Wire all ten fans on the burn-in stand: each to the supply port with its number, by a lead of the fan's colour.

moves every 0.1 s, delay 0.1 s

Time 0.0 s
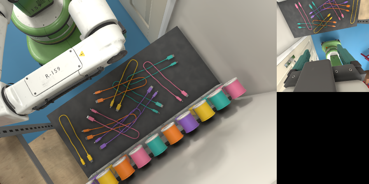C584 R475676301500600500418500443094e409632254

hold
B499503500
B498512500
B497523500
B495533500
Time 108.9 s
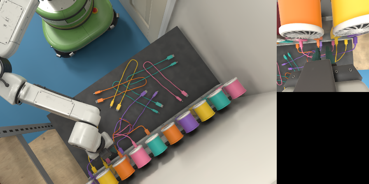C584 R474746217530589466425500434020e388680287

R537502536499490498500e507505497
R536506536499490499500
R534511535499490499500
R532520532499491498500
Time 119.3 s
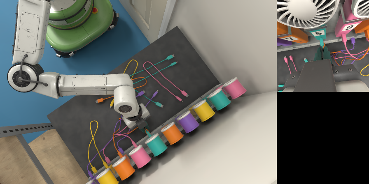C584 R506755238532583455418500443009e404703285

hold
hold
hold
R499497501
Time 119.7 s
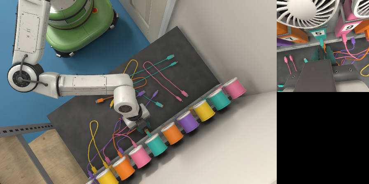C584 R506755238532583455418500443025e404704285

R496485507
R495475514500498500500
R505484524501491501500
R516502530502485502500e503494497
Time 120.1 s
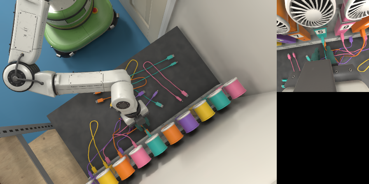C584 R505749242533583456420500440025e402701285

R521523532502482502500e507505499
R521537532501483501500e509515502
R520544532501483501500
R519543530501484502500
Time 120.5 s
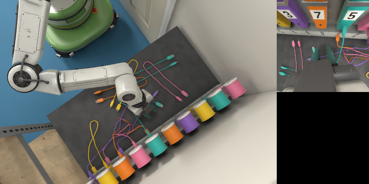C584 R513760256541585467437500422025e404703285

R516537526501486502500
R514529521501488501500
R507517512
R502506505501498500500
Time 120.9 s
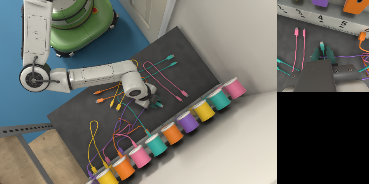C584 R520775266544587476454500411025e409710286

R500500501
R500499499500500500500
hold
hold
R502506499499500499500
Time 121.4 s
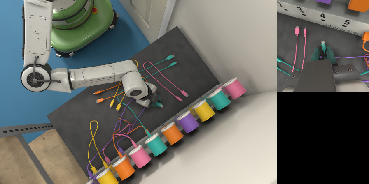C584 R520775266544587477454500411025e410711287

R504513497499500498500e503508503
R504516496499500497500
R504513497499500497500
R502508498
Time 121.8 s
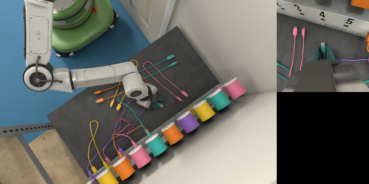C584 R522780265547585476454500411025e410714288

R501503500
hold
hold
R500499500499500500474
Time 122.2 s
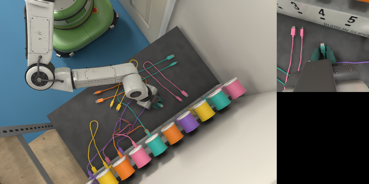C584 R522782265548585476454500411025e411716289

hold
hold
hold
hold
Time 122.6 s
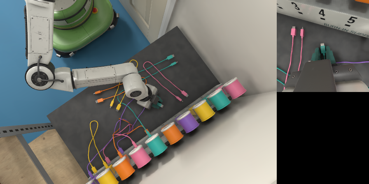C584 R522782265548584475454500411023e411717289

hold
R499498500
R497488499501502500500
R496478496501505501500
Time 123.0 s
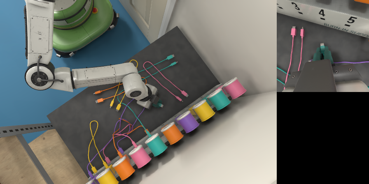C584 R522781265548584475454500411014e411716289

R497481490501510501500
R499490483501514502500e509497497
R499496480501516502500e513499497
R499497479501517502500
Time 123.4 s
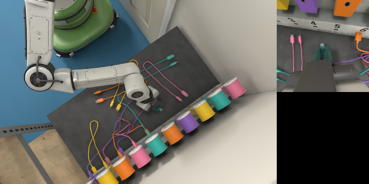C584 R521775259541586469440500420014e412714288

R500497480502517502500
R500497481502516502500
R499497483501513501500
R499497487501510501500
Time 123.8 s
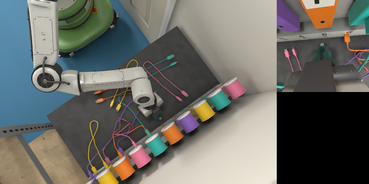C584 R521774252532588464424500435014e418715287

R500498493500506501500
R500499498
hold
hold
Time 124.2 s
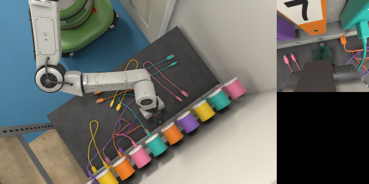C584 R520773248527588461418500443014e421715286

R501499499497500497500
R502499498494500495500
R502499498492500494500e492509505
R502500497492500495500
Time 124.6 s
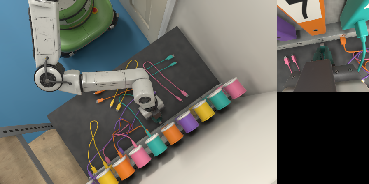C584 R521773248531584456418500443014e419717288

R503500495495500497500
R505500493498500498500
R506499492
R505499492
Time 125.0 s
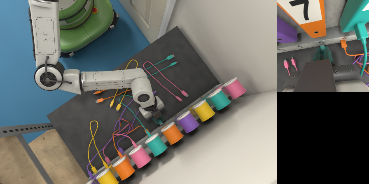C584 R522773245534580451418500443014e418719289

R507499490
R507499489
R506499491
hold
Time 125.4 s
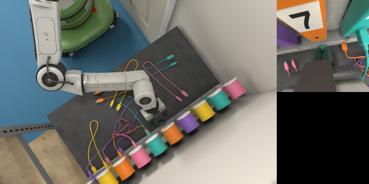C584 R523773244533581452418500443014e421718288

hold
R501499498
R498499502
R498499503
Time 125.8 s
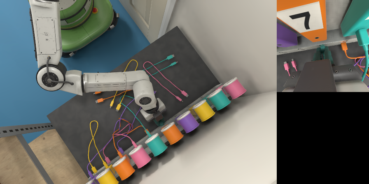C584 R523773244534581452418500443014e420718288

hold
hold
R499499503500500500510
R499499503500500500506
hold
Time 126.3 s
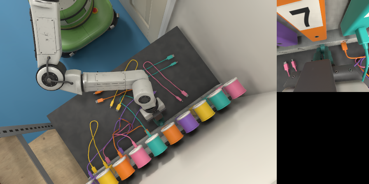C584 R523773244535579450418500443014e420720289

hold
hold
hold
R497493504501499501500e496493497
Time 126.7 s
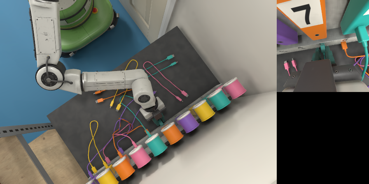C584 R523773244535580450418500443020e419720289

R493482510501496501500e488487495
R492480513500492500500e483486495
R495490513501486500500
R498498512501482501500
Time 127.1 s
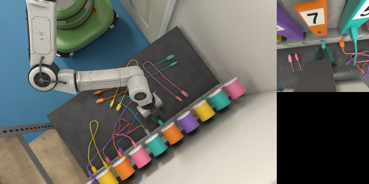C584 R521767249539580454423500436020e415716288

R499501511501481501500
R499502510501481501500
R498501510501481501500
R498501511501481502500e491478494
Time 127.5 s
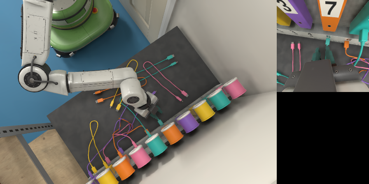C584 R520768253548581468445500417020e409710286

R498501511501481501500e495476493
R498502511501481501500e497475493
R498502511501481501500
R498503511500481502500
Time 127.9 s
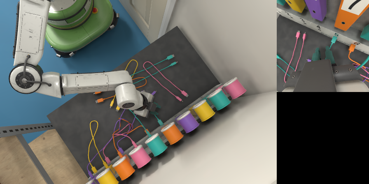C584 R519768257554582481467500406020e406701284

R498503511500481502500
R497503511501481501500
R497502511501481501500
R497502511500481502500
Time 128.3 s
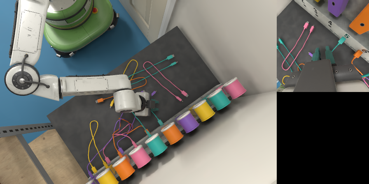C584 R518770263555584499498500400020e408690281

R498502511499481502500
R497503512500481501500
R496504512500481501500
R496503511500481502500
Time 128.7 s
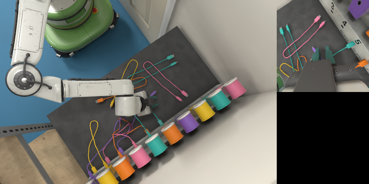C584 R517771268551585514526500403020e412683279

R497503512500481502500e508503499
R497503511499481501500e508503499
R497503511499481501500
R497504510499482501500
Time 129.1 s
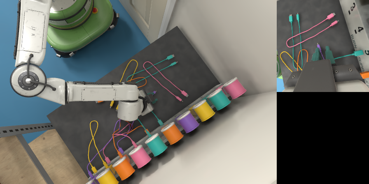C584 R516773272545586525549500413020e415685279

R497507509499484501500
R497507506500489501500
hold
hold
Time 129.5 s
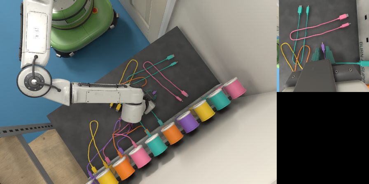C584 R515776276537586534568500427020e418688279

hold
R501503501498500502500
R502507502496501504500
R503509502495501505500
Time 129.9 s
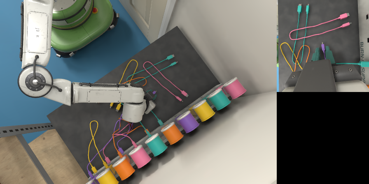C584 R515776276535588533568500427020e419688278

R502510502495501505500e513492498
R502510502495501505500e515493498
R502508502495501505500e512495499
Re509496499
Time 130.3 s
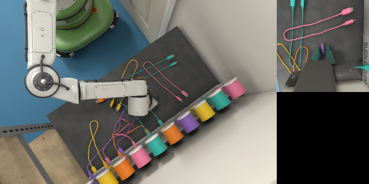C584 R516781277529592526567500426020e424685278

R500502501
hold
hold
R500499500500500500479
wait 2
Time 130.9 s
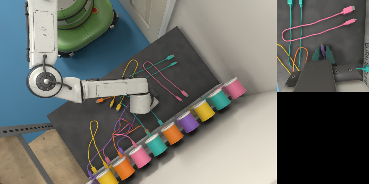C584 R516782277527593524567500425020e426684277

hold
hold
hold
hold
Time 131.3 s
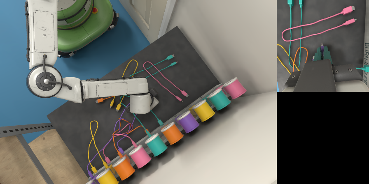C584 R516782277527593524567500425009e426684277

hold
R500498500
R499487498500503500500
R498476495500506500500
R501478494501511499500
R506487495502516499500e494490500
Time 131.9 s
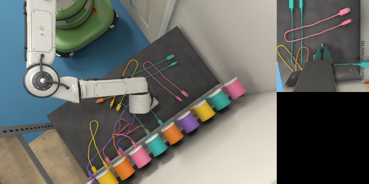C584 R516776276528593523563500423009e424681277

R508491495501519498500e497490500
R508492496500519498500
R507494495501519498500
R507494495501518498500
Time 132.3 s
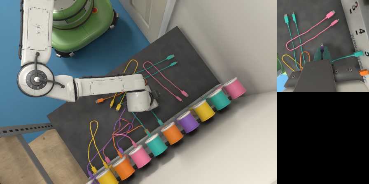C584 R518772274535592517544500410009e423677277

R507492495500518498500
R507492495500519498500e497499500
R507493495500519498500
R507493495500519498500
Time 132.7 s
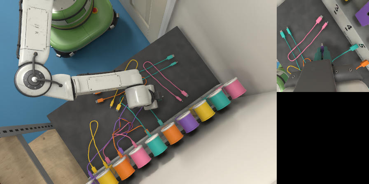C584 R522769271541591506515500401009e421677277

R507492495500519498500
R506493496500519498500
R506493496500519498500
R506493495500519498500
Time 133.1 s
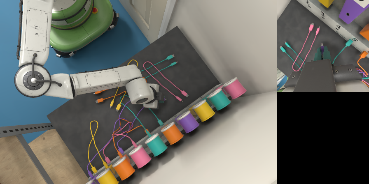C584 R525766269543590494486500401009e419682278

R506492495499519498500e503512501
R506493496499519498500e504511501
R506493496499519498500e506511501
R506493495499519499500
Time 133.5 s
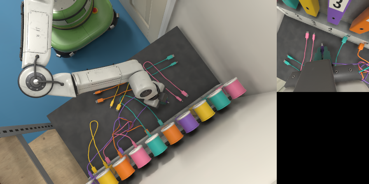C584 R527763267542588481459500409009e420687278

R506492495499518499500
R506492496499518498500
R505493496499519498500
R505493496499518499500e515504500
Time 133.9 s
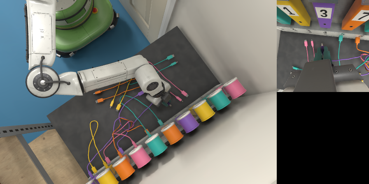C584 R530760265537587469436500423009e424692279

R504494497499516499500
R503494497499513499500
R502497499499507500500
hold
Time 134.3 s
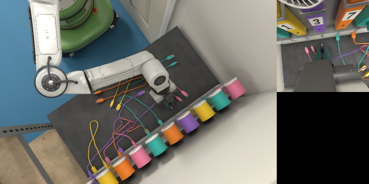C584 R531757264530586459419501441009e429694279

hold
hold
R508493489
R515487480
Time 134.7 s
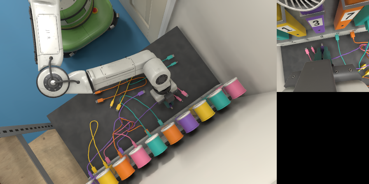C584 R532757263529586458418500443009e430694279

R515488480e513490499
R510493485e510492499
R508496488e507496500
R507498490e507498500
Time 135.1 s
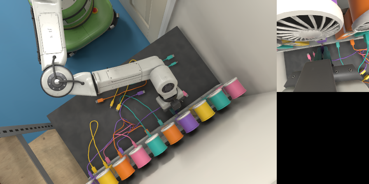C584 R537753256529586458418500442009e435691279

R508499488
R508500489
hold
R506500492
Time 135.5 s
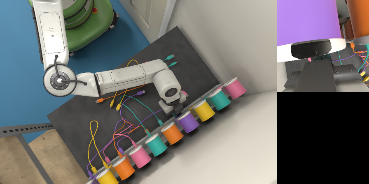C584 R539753253528587460418499443009e438690279

hold
hold
R502500497
R499500502
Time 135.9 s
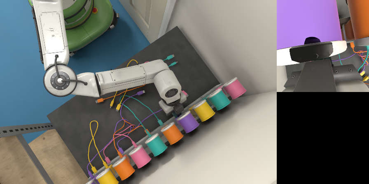C584 R539753253527588460418499443009e438690279

R498499503
R499499503
hold
hold
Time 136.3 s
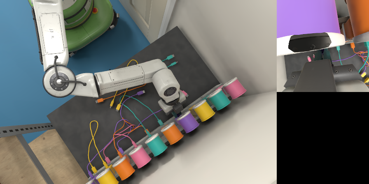C584 R539753253529586458418500443009e437691279

R499499503500500500516
hold
hold
hold
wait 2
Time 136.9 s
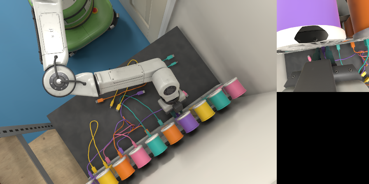C584 R539753254529586458418500442021e436691279

R497494504500499500500
R491483510500497500500e490486497
R486481513500493500500e481486497
R484491512500488500500e475491498
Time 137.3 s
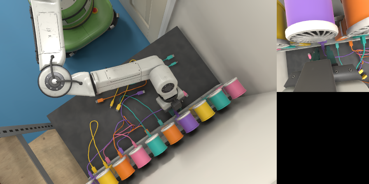C584 R536748257531586459420500440025e434688278

R484500510500484500500
R483503509500482500500
R483503509501482500500
R483504509501482500500
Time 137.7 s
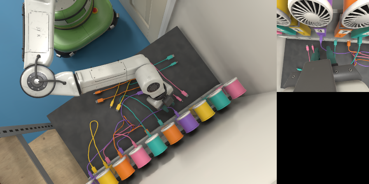C584 R529748261539586467437500423025e422686278

R483505509500482499500
R483506510500483499500e474494504
R483509510500483500500e477492504
R482514509500482500500e480493504
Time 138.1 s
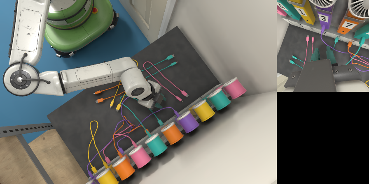C584 R522750265547585479459500409025e411684279

R482517509500482500500
R483519510500482500500
R483520510500482500500
R482521510500483500500
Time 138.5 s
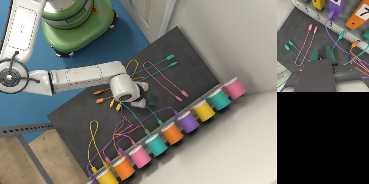C584 R514758269551585492485500401025e403682281

R481521510500483500500
R482520510501482500500
R482520509501482500500
R482520509500482500500e505484498
